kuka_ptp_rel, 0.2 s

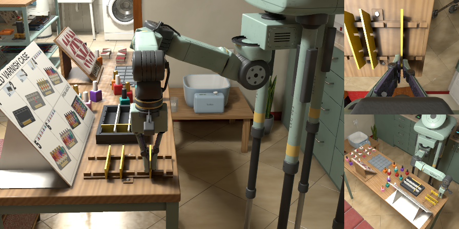R joints -1 112 -91 81 -68 92 3, 640 394 44, 0 0 -100, -98 18 0, 3. Torso joints 571. Base. Camera 790 1277 562, -21 -89 -40, -97 22 1

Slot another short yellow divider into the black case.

PTP_REL {A1 -0.24, A2 1.05, A3 0.81, A4 -1.18, A5 0.84, A6 1.35, A7 -0.49}
GRIP(0.0)
